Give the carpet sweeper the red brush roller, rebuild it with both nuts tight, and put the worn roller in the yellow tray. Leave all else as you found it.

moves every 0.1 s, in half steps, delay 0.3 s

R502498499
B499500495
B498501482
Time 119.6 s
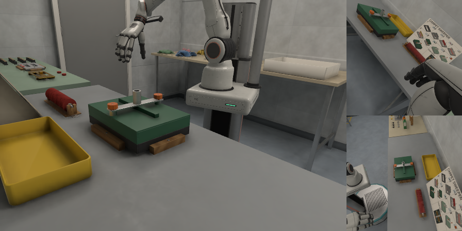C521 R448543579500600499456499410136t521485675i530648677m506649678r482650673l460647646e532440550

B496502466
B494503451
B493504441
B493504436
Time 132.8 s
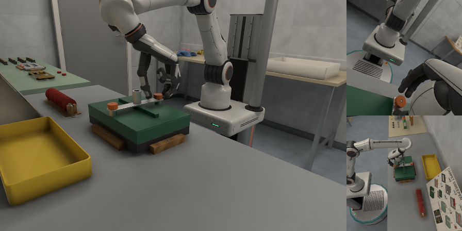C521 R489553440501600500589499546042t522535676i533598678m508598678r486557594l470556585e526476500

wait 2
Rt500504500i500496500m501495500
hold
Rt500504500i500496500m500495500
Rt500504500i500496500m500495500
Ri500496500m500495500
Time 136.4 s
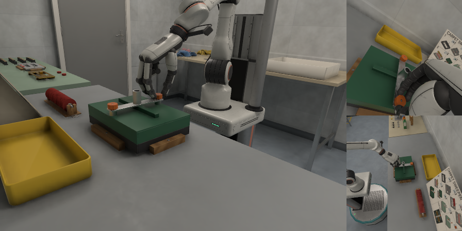C521 R489553441500600501415501448020t521546676i534588678m508586677r485560579l469559572e564463550

R500500503497460500500
R500500503499460498500
R500498503499460498500
R500500503499460498500
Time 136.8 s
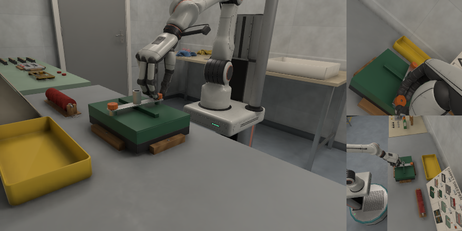C521 R489553441500600501433501426020t521546676i534588678m508586678r485560579l469559572e566463550

R500500503497462497500
R500500503499458496500
R498498501499452498500
R498498501499448498500
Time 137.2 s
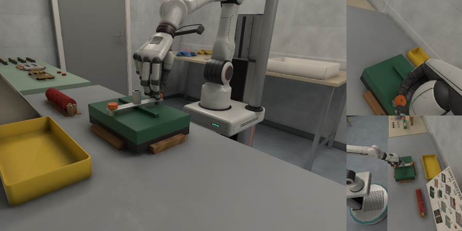C521 R489553441500600500460500409020t521546676i534588678m508586678r485560579l469559572e566462547

R498500501500446497500
R500500500500440497500
R500498500500430497500
R500498500500422497500
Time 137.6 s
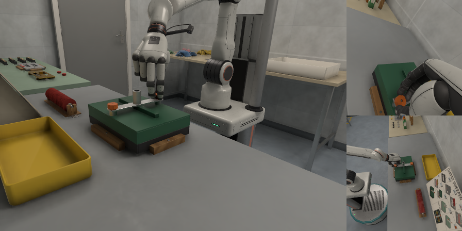C521 R489553441500600500499500400020t520546676i534588678m508586678r485560579l469559572e558461539

R500500500502416496500t502509498i499493498m501494498r500501500
R500498500502408496500
R500498500502414496500
R500500500503452497500
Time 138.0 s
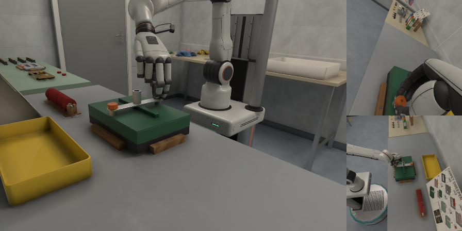C521 R489553441499600499552499415020t520546676i533588678m508586678r485560579l469559572e544463527

R500500500503486497500
R501498502
hold
Rt501506498i499496499m500497499
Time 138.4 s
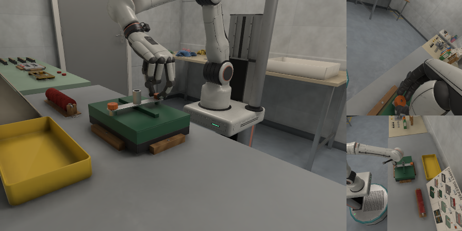C521 R488553440500600499586499448020t521545676i534587678m509585678r486561579l469559572e534466519

R501498502500504500500t500502500i500499500m500499500
R501498502500506500500t500499500i500501500m500501500
R501498504500506500500t500499500i500502500m500502500
R501498504500518500500t500498500i500502500m500502500
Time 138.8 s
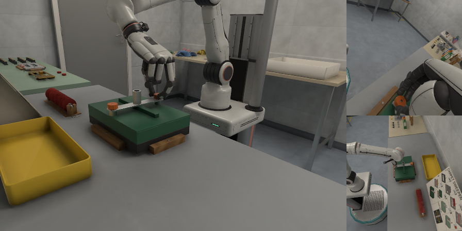C521 R489553440501600500586499448020t521545676i534587678m509585678r486561579l469559572e534466518

R501498504500554500500t500498500i500503500m500503500
R501498504500584500500t500494500i500507500m500509500r500499502l500499502
R501496504498590501500t501493500i500508500m500510500r500499505l501496504
R501494504497586503500t501494500r500498505l501498507
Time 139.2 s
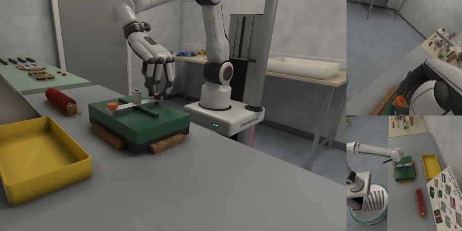C521 R488553440501600500581499442024t521543677i534589678m509588678r486561579l469559572e535466520

R503494503497580503500r500498509l501499504
R503496503495568504500l501500503
R503498503497558505500r500501505l500500502
R503496503498554504500r500500503l500500502
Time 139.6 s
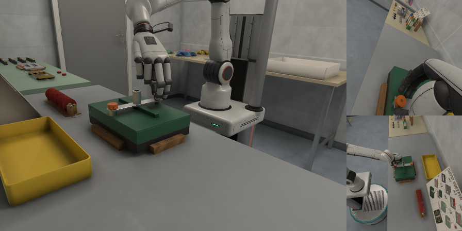C521 R488553441502600501530500405040t521536677i534598678m509598678r486559584l469556577e550462532

R501496502500552503500l500500502
R501498502500548503500r500499502l501500502
R501498502500544503500l501500502
R503498500500542503500l501500502
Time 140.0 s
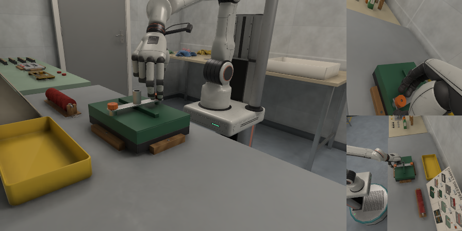C521 R489553441502600500483500401042t521535677i534598678m509598678r486559592l469556581e562462542

R503498500500540503500l500500502
R500498500500540503500
R501498502498540501500
R503498500500542500500
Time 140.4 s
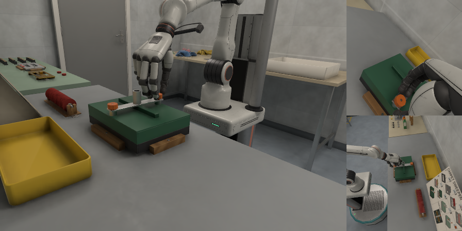C521 R489553441502600500450501413042t521535677i534598678m509598678r486558594l470556583e566463548

R502498499501544502500
R499498498501544502500
R500500500501542502500
R500500500501546502500
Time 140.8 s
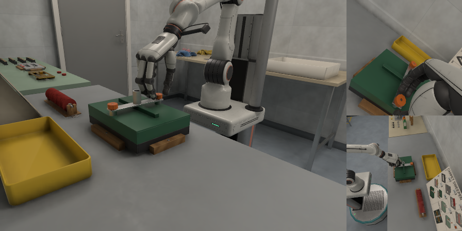C521 R489553442502600499426501433042t521535677i534598678m509598678r486558594l469556584e566463551

R502498499503560500500
R502498499503576500500
R502500499503584500500
R500502497503594500500
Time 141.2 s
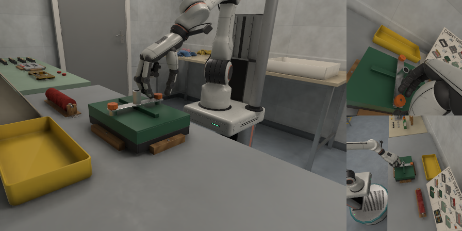C521 R489553442501600499407500462042t521535677i534598678m509598678r486558594l469556584e563462549

R500502497503600500500
R500502497504604499500
R500500497503608497500
R500502497503610497500
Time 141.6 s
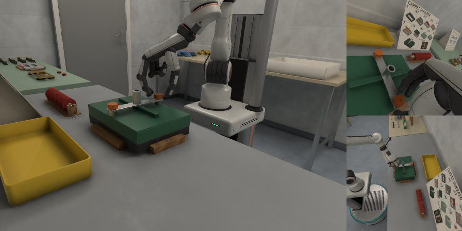C521 R489552441500600498403500525042t521535677i534598678m509598678r486558594l469556584e555461534

R499502498503614497500
R499504498502614496500
R497504500500612497500
R498504501500614497500
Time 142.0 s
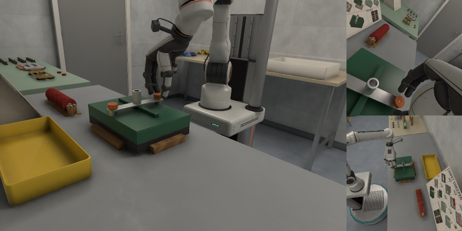C521 R490552441499600499452500588042t521535677i534598678m509598678r486558594l469556584e546466510

R498502501500614497500
R497502503497602497500
R497500503497590497500
R500496503497572497500
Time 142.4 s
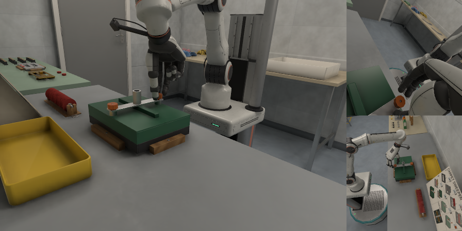C521 R490553440499600500536500593042t521535677i534598678m509598678r486558594l469556584e533475497

R500496503497538500500
R501498502497510500500
R501498502
hold
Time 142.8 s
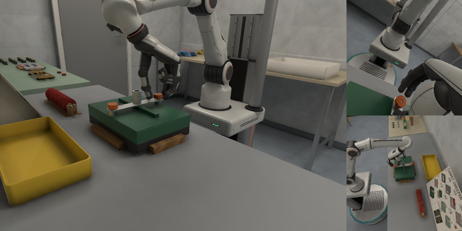C521 R489553440501600502587499550042t521535677i534598678m509598678r486558594l469556584e526476499

Rt500505500i500495500m500495500
Ri500494500
Rt500505500i500494500m500494500
Rt500504500i500494500m500494500
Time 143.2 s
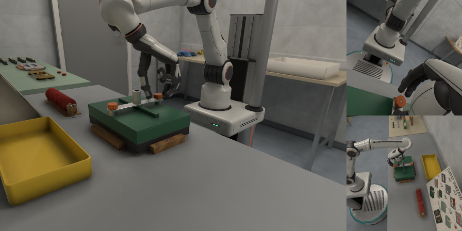C521 R489553440501600501589499546042t521535677i534598678m509598678r486558594l469556584e526476500

Rt500504500i500494500m500494500
Rt500504500i500494500m500494500
Rt500504500i500494500m500494500
Rt500501499i499498499m500499499
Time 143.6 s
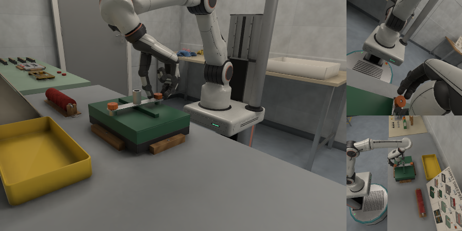C521 R489553440501600500589499546029t522541677i534591678m509591678r486558594l469556584e526476500

Rt500506498i499497498m500498498r500500499l501500499
Rt501511497i499495498m499496497r500500496l501501496
R501498502500488500500t501513497i499493498m499494498
R503498503500454500500r500500496l501501496
